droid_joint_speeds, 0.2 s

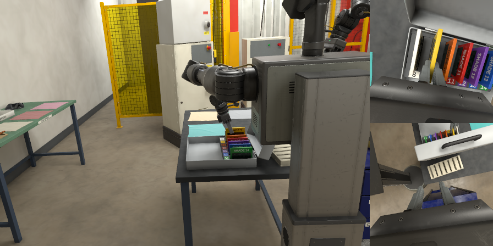R joints 132 47 -95 119 -68 43 88, 420 -193 478, 0 42 -91, 100 1 0, 40. L joints 92 23 -123 69 -44 26 54, 633 196 105, 0 -34 -94, -100 0 0, 9. Torso joints 792. Base. Camera -895 367 662, 95 6 -31, 4 -100 -6

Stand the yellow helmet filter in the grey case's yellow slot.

[0.00, 0.00, 0.00, 0.00, 0.00, 0.00, 0.00, 0.64, -0.11, -0.04, -0.01, -0.11, 0.05, -0.02, -0.05, 0.95, 0.000, 0.000, 0.000, 0.00]
